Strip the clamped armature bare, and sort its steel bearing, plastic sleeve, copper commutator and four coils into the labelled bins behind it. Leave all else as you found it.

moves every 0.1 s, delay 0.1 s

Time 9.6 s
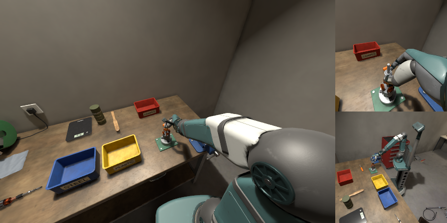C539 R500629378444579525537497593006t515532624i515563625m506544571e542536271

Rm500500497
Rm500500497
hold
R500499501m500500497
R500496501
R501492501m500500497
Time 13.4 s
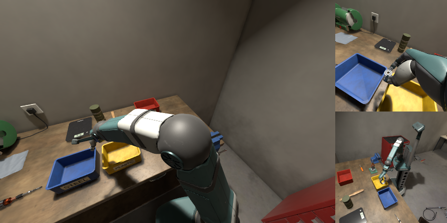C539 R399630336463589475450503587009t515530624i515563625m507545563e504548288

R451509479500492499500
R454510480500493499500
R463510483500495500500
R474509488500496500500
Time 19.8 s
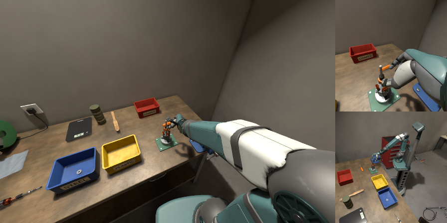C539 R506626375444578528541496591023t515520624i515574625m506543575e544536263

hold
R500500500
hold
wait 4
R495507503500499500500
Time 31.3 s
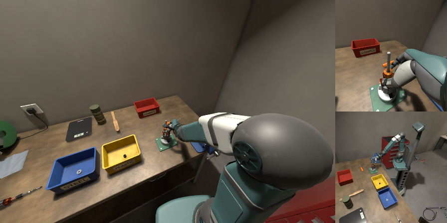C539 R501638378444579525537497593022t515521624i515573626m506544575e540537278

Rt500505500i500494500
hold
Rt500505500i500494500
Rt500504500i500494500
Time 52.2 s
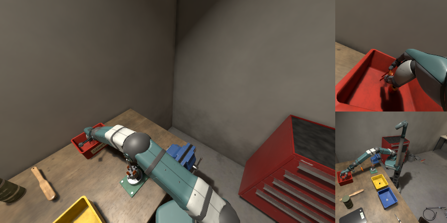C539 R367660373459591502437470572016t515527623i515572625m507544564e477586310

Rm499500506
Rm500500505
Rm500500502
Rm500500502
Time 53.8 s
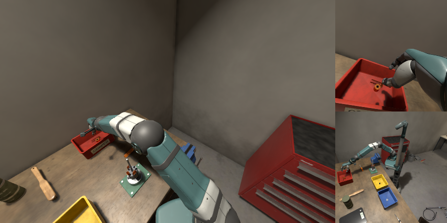C539 R383639375458590504443470576020t515522625i515572625m506543574e488568307

R552485506498507500500
R552485506498507500500
R553486506498507500500
R553487506497508500500
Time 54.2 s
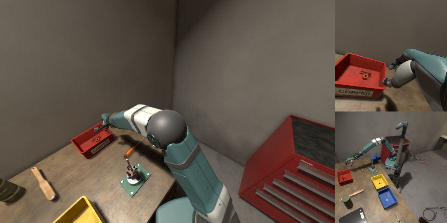C539 R408632377457590506452472583020t515522625i515572625m506543574e505552301

R552487507497509500500
R552487507497509500500
R553487507497509500500
R553487507497510501500
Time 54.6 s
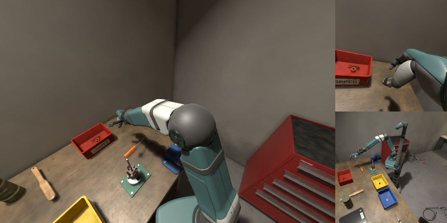C539 R427627380457590508463475589020t515522625i515572625m506543574e515546297

R554487507497511501500
R554488507497511501500
R554488507497511501500
R554488507496512501500
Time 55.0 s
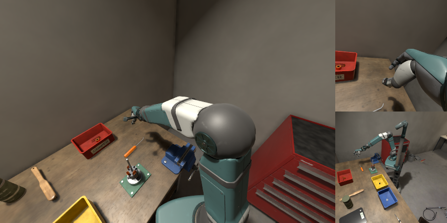C539 R450621382456589511478478595020t515522625i515572625m506543574e527540289

R554488508496512501500
R554488508497513502500
R555488507498513502500
R555488507498513501500
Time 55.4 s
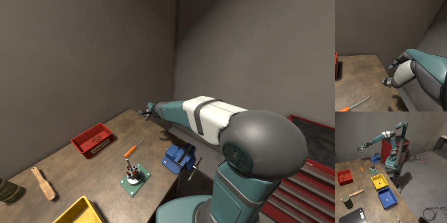C539 R472616385456588515496482598020t515522625i515572625m506543574e536537281

R555488507497513501500
R555489508497514501500
R555489507498514501500
R555489507499514501500
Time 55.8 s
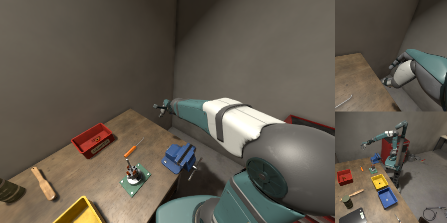C539 R494611387457588520516486598020t515522625i515572625m506543574e541536273

R555489507499514501500
R555487507499514501500
R555486507499513501500
R555485507499513500500
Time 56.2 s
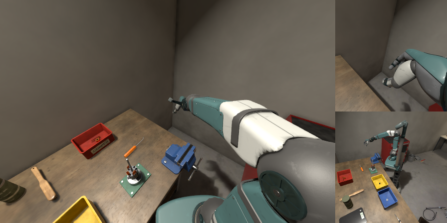C539 R519605390460587528538488592020t515522625i515572625m506543574e543536265

R553486507499513500500
R545489506500511500500
R535491504500508500500
R521494503500505500500
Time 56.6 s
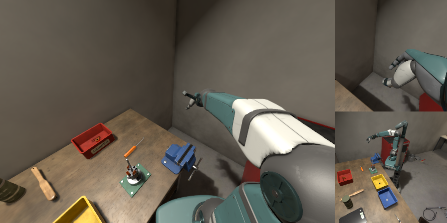C539 R536601393463587533550489586020t515522625i515572625m506543574e543536264

hold
hold
R502500500
hold
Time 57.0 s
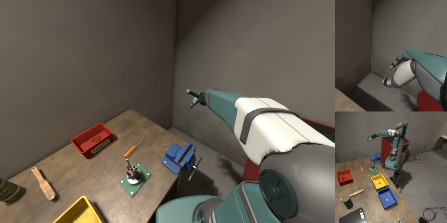C539 R540600393464587534553489584020t515522625i515572625m506543574e542536265

hold
B499500499
B494500494
B486500485
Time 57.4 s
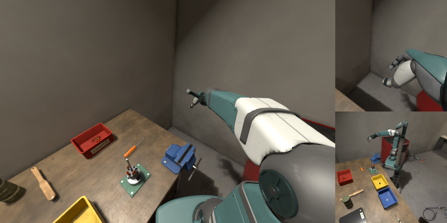C540 R540600393464587534553489584020t515522625i515572625m506543574e542536264

B478500477
R501499498 B470501470
B462501462
B455502455
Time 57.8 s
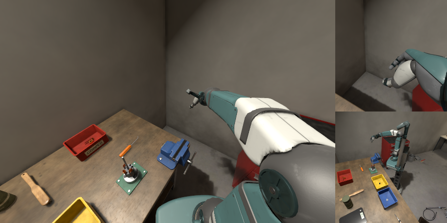C540 R540600393464587534553489584020t515522625i515572625m506543574e542536266

B450502448
R501499499 B444503441
B439503436
B435504431
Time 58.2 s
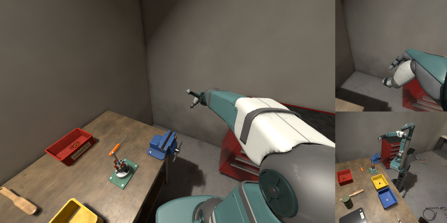C540 R540600393465587534553489584020t515522625i515572625m506543574e542536264

R500500499500500500500 B433504427
B430505425
R500500500 B429505425
B429505425
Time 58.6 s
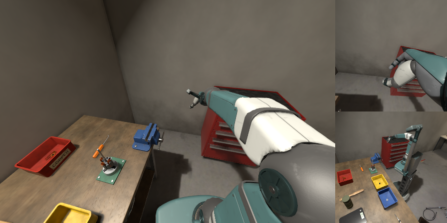C540 R540600393464587534553489584020t515522625i515572625m506543574e541536268

B430505425
B432505427
B435505431
B439504435
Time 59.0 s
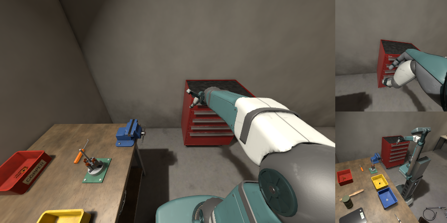C539 R540600393464587534553489584020t515522625i515572625m506543574e542536265

B442504440
B448504445
R500500500 B454503452
B461502460
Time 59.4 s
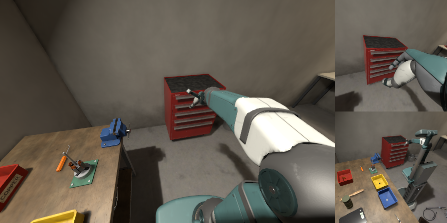C539 R540600393464587534553489584020t515522625i515572625m506543574e542536265

B468502468
R499500501 B476502476
B484501486
R499501501 B492501495
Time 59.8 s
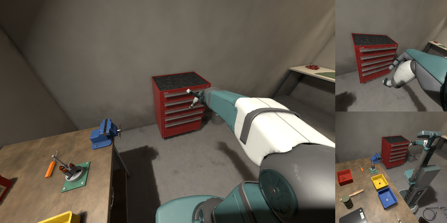C539 R540600393464587534553489584020t515522625i515572625m506543574e542536266

B498501501
B500501507
B500501514
B500501523
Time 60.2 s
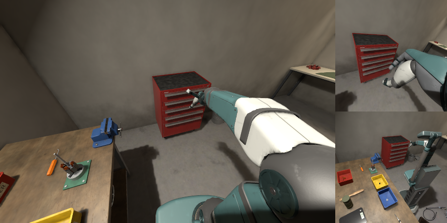C540 R540600393464587534553489584020t515522625i515572625m506543574e543536264

B500501533
R499500501 B500501541
B500501549
B500501556
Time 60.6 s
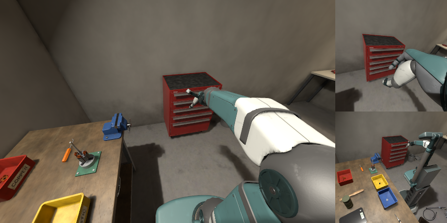C539 R540600393464587534553489584020t515522625i515572625m506543574e543536264

R499500500500500500500 B500501561
B500501567
B499501571
B499501576
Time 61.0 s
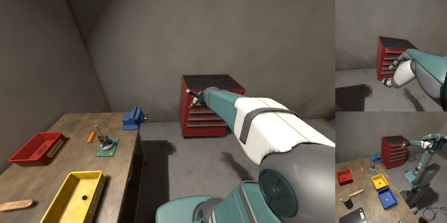C540 R539600393464587534553489584020t515522625i515572625m506543574e542536264

B499501580
B499501582
B499501582
B499501583
